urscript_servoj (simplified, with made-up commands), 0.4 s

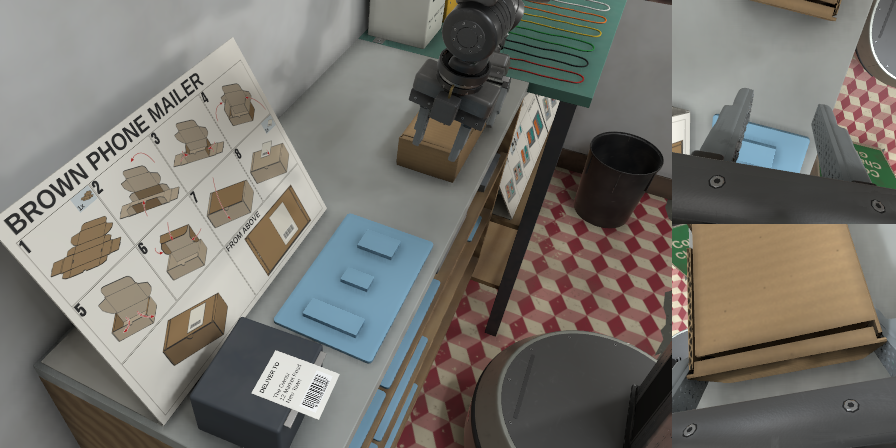R joints 62 40 -97 98 -30 5 50, 474 -94 875, 2 73 -68, 100 -3 0, 110. L joints 99 23 -118 122 -61 -14 93, 450 154 972, 14 -7 -99, -99 3 -15, 48. Torso joints 829. Base. Camera 281 895 1524, 29 -65 -70, -90 -43 2
right: servoj([1.0887, 0.6921, -1.6899, 1.7039, -0.5247, 0.0948, 0.8661])
right: rq_move(0)
left: servoj([1.7318, 0.4049, -2.0659, 2.1292, -1.0638, -0.2445, 1.6211])
left: rq_move(143)
set_torso([0.829])
set_base([0.000, 0.000, 0.0000])

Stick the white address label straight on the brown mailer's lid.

right: servoj([1.1023, 0.7345, -1.6874, 1.7262, -0.5347, 0.1164, 0.8608])
left: servoj([1.7685, 0.7663, -2.1115, 2.2362, -0.9966, -0.3363, 1.3228])
left: rq_move(150)
set_torso([0.828])
set_base([0.000, 0.000, 0.0003])
